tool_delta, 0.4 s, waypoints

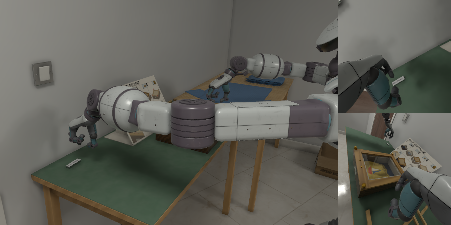R 288 484 1526, 0 100 -1, -97 -1 -24, 16, tips 25 32 134, 26 83 136, 9 54 93. L -341 540 1050, -1 100 1, 92 1 -40, 19, tips 24 -31 134, 26 -85 136, 9 -54 93. Base. Camera 637, 1 34 94, 100 -3 0

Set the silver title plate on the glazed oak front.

R497504504500500500501t499500500i500500500m500500500 L501496506499500500501t500500500i501499500m500500500
